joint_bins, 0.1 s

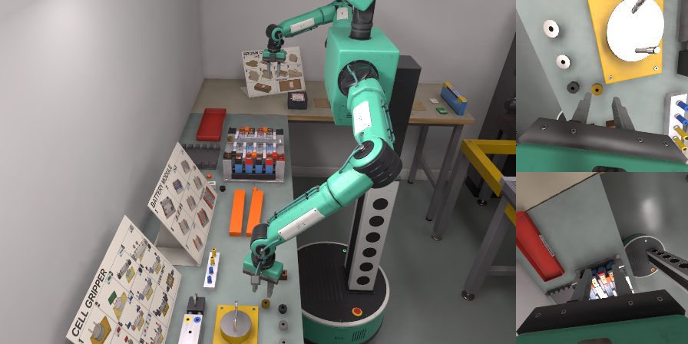R joints 46 104 -56 127 -87 77 128, 354 -504 350, 0 0 -100, -98 21 0, 37. L joints 53 86 -97 88 89 -46 -110, 376 654 78, 0 0 -100, 93 -38 0, 38. Torso joints 865. Base. Camera 373 1484 1056, 2 -84 -55, -100 -3 1

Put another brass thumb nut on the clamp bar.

128 128 128 128 128 128 128 85 126 129 128 129 127 130 110 88 128 128 128 128
